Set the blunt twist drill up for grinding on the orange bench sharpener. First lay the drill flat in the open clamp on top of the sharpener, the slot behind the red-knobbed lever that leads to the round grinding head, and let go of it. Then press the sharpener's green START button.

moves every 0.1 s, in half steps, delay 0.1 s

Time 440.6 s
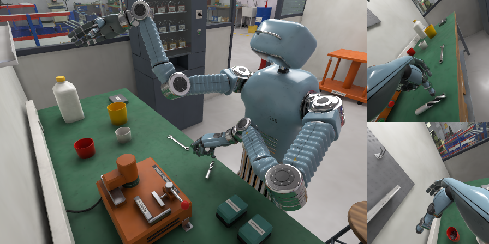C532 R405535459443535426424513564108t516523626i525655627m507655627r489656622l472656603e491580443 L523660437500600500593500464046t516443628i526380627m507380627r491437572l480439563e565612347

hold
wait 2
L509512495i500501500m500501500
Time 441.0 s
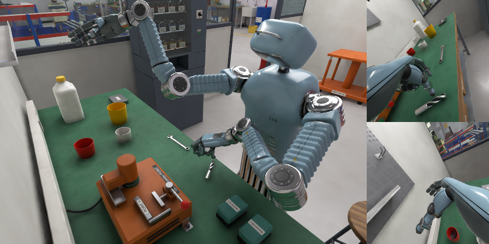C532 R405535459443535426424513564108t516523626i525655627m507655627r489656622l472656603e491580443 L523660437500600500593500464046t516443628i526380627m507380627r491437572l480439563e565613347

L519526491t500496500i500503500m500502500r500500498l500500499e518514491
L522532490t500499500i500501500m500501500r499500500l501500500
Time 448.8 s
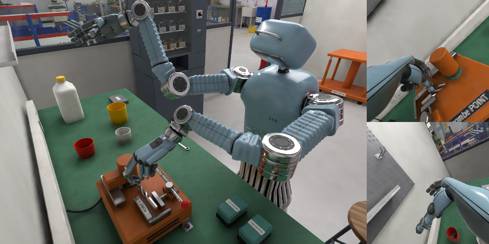C532 R405535459443535426424513564108t516523626i525655627m507655627r489656622l472656603e491580443 L466633379501600492589503546034t516436627i525385628m507385628r491437571l479440562e557588349

L554494503484532497500
L555500501482532496500
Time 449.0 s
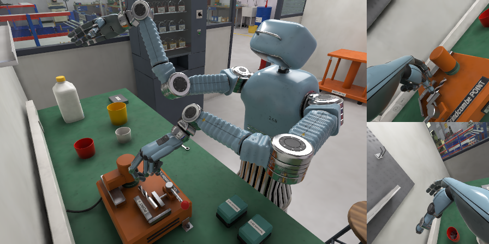C532 R405535459443535426424513564108t516523626i525655627m507655627r489656622l472656603e491580443 L471631379500599486594505535034t516436627i525385628m507385628r491437571l479440562e562586345

L555502501483532494500e547480465
L555502501483530494500
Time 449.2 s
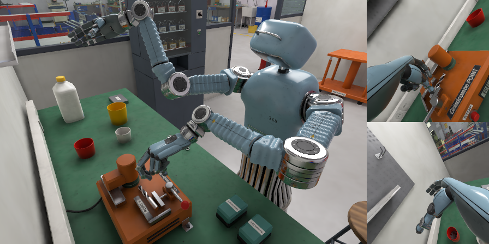C532 R405535459443535426424513564108t516523626i525655627m507655627r489656622l472656603e491580443 L477631379499598479597506523034t516436627i525385628m507385628r491437571l479440562e567585341

L555504499482530496500
L554508497482532496500
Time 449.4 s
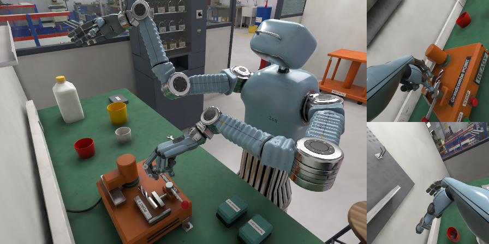C532 R405535459443535426424513564108t516523626i525655627m507655627r489656622l472656603e491580443 L483631379498596472599506511034t516436627i525385628m507385628r491437571l479440562e572583337

L554510494485532495500
L554512494485530495500
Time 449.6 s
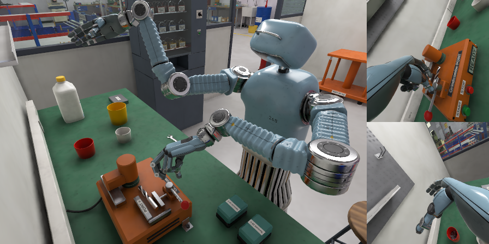C532 R405535459443535426424513564108t516523626i525655627m507655627r489656622l472656603e491580443 L489631378495594466600505498034t516436627i525385628m507385628r491437571l479440562e578582334

L552514493482530496500
L551518490482532496500
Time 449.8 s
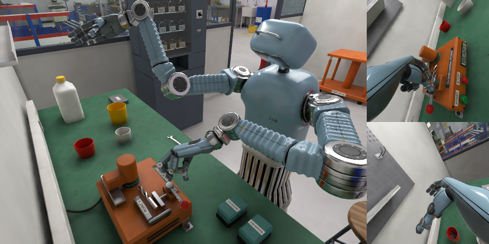C532 R405535459443535426424513564108t516523626i525655627m507655627r489656622l472656603e491580443 L494633377492592461599503486034t516436627i525385628m507385628r491437571l479440562e584581331

L552520489483532494500
L550522488485530495500
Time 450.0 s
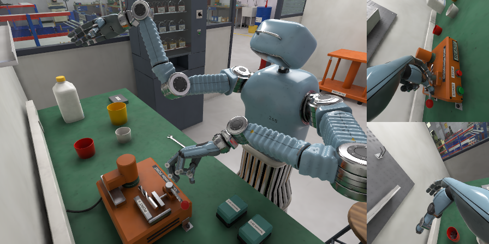C532 R405535459443535426424513564108t516523626i525655627m507655627r489656622l472656603e491580443 L500634376488589455596500474034t516436627i525385628m507385628r491437571l479440562e590581329

L548524487484530497500e561486487
L547524484484530497500
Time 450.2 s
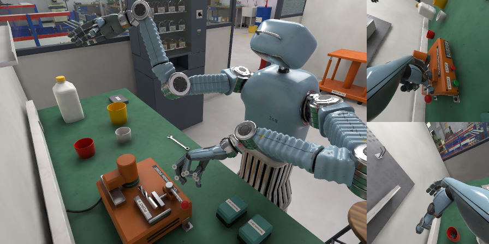C532 R405535459443535426424513564108t516523626i525655627m507655627r489656622l472656603e491580443 L505637374483586452593497462034t516436627i525385628m507385628r491437571l479440562e597580327

L545524483484530497500
L541526484484528497500
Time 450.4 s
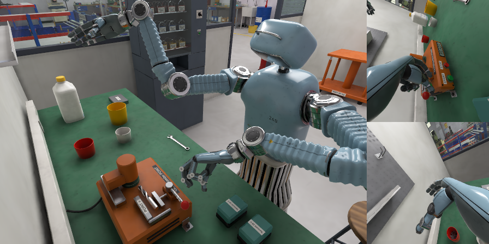C532 R405535459443535426424513564108t516523626i525655627m507655627r489656622l472656603e491580443 L510639372478583448587493452034t516436627i525385628m507385628r491437571l479440562e604578326

L534522485486524498500
L530520487488520497500
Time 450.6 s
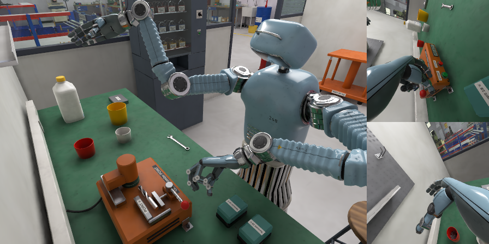C532 R405535459443535426424513564108t516523626i525655627m507655627r489656622l472656603e491580443 L514642371473579446581489443034t516436627i525385628m507385628r491437571l479440562e610577325

L530520487493512497500
L527516488
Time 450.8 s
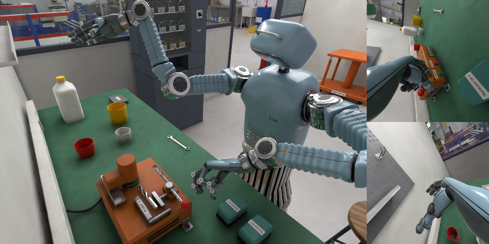C532 R405535459443535426424513564108t516523626i525655627m507655627r489656622l472656603e491580443 L518644369469577444577485437034t516436627i525385628m507385628r491437571l479440562e614577325

L517510492
L505504498
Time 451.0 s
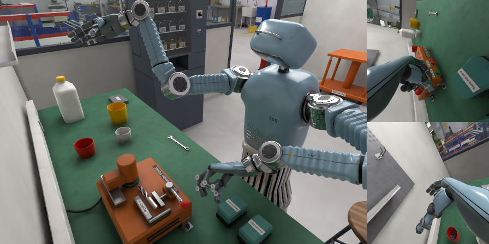C532 R405535459443535426424513564108t516523626i525655627m507655627r489656622l472656603e491580443 L521646368468577444575484436034t516436627i525385628m507385628r491437571l479440562e617577325

hold
hold
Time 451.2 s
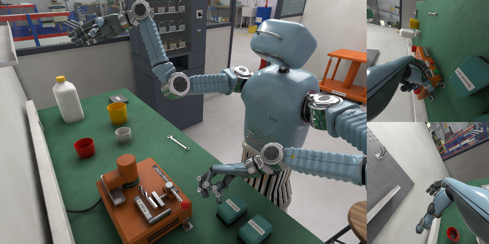C532 R405535459443535426424512564108t516523626i525655627m507655627r489656622l472656603e491580443 L521647367469577444575484436034t516436627i525385628m507385628r491437571l479440562e618577325

hold
Lt516492499i501486502m500494502r500500502
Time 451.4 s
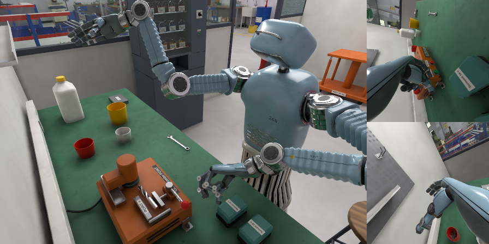C532 R405535459443535426424513564108t516523626i525655627m507655627r489656622l472656603e491580443 L521647367469577444575484436034t516436627i525385628m507385628r491437571l479440562e618577325

Lt543474488i503456497m500472508r499496522l501501507
Lt553455467i503430480m499435498r495454557l497485536
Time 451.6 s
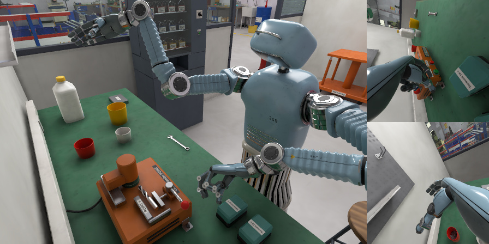C532 R405535459443535426424512564108t516523626i525655627m507655627r489656622l472656603e491580443 L521647367469577444575484436037t526432627i526377629m507381629r491438573l479440563e618577325

Lt536444448i502434465m498414471r488387541l484435548
Lt505450446m497431460r491369497l469397515
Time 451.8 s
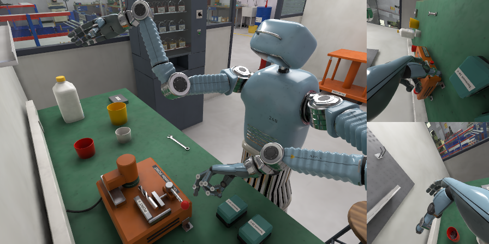C532 R405535459443535426424513564108t516523626i525655627m507655627r489656622l472656603e491580443 L521647367469577444575484436055t568403607i529326619m507336633r488416618l484432587e618577325

Lt485467464i499486485m498469474r495405460l477407483
Lt487486486i500493490m499492489r501471478l495448467
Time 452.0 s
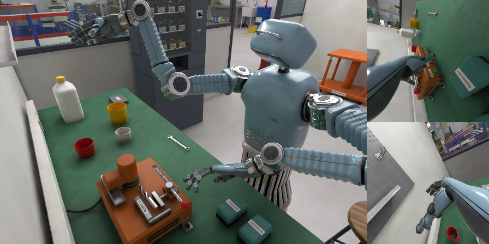C532 R405535459443535426424513564108t516523626i525655627m507655627r489656622l472656603e491580443 L521647367469577444575484436057t571370569i529303597m505289602r480316614l455357608e618577325

Lt492497500i501499499m500507509r501496495l501484483
Lt495505511i503507509m500556538r502533527l503504504
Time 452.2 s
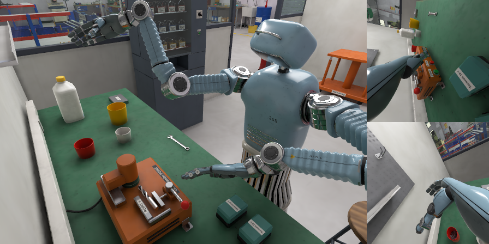C532 R405535459443535426424513564108t516523626i525655627m507655627r489656622l472656603e491580443 L521647367469577444575484436052t561362562i529300593m505287599r481301598l454330584e618577325

Lt489511517i503523527m501623525r506599528l510553531
Lt481516519i502529529m501636463r509633480l521603511
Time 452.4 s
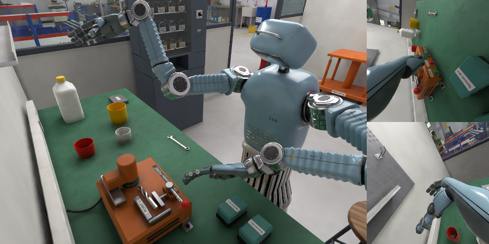C532 R405535459443535426424513564108t516523626i525655627m507655627r489656622l472656603e491580443 L521647367469577444575484436035t558364569i531305600m505321629r482320616l456333588e618577325

Lt479514513m501588436r507601440l521601466
Lt486509508i500513510m500528450r503541442l519555446
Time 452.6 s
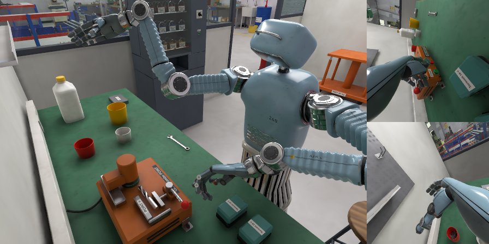C532 R405535459443535426424513564108t516523626i525655627m507655627r489656622l472656603e491580443 L521647367469577444575484436000t546374582i532325621m505429604r489425609l464413609e618577325

Lt495504503l507513462
Lt497502501i500503502m500500492r500500495l501501490
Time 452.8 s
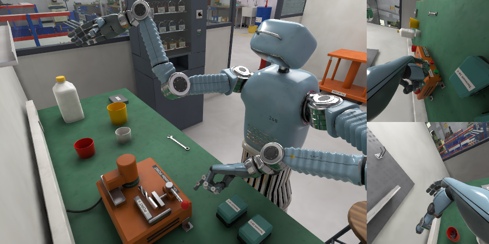C532 R405535459443535426424512564108t516523626i525655627m507655627r489656622l472656603e491580443 L521647367469577444575484436000t536380586i532331626m506438575r490442569l479442565e618577325

L501502498r500500497l500500497
L502514496r500500497l500500497
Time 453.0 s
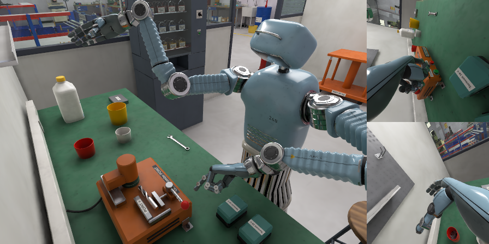C532 R405535459443535426424513564108t516523626i525655627m507655627r489656622l472656603e491580443 L521647367469577444575484436000t535381586i532333627m506438571r491442567l479443560e618577325

L502528496r500500497l501500498
L500540496r500500497l501500498
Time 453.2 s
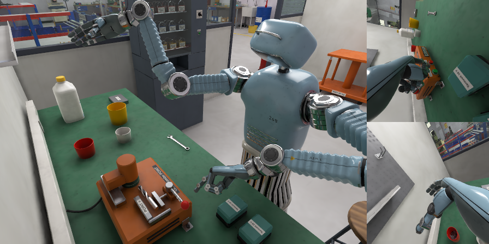C532 R405535459443535426424513564108t516523626i525655627m507655627r489656622l472656603e491580443 L521649367469577444575484436000t534381586i532333627m506437569r491442565l478442558e618578325

L495546496
L490542493r500499498
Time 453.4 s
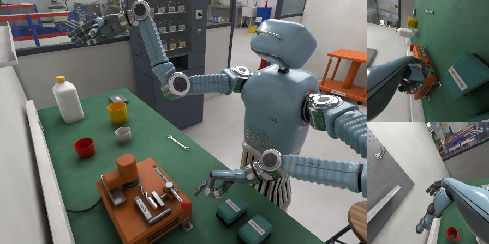C532 R405535459443535426424513564108t516523626i525655627m507655627r489656622l472656603e491580443 L521654366469577444575484436000t534381586i532334627m506437569r491442564l479442557e618581325

L485532489
L484520488
